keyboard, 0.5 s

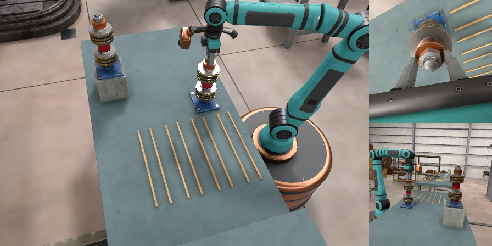R 143 835 1017, 0 100 0, 12 0 -99, 49. Camera 1111, 3 79 62, 100 -4 0

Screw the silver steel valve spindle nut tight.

> x29
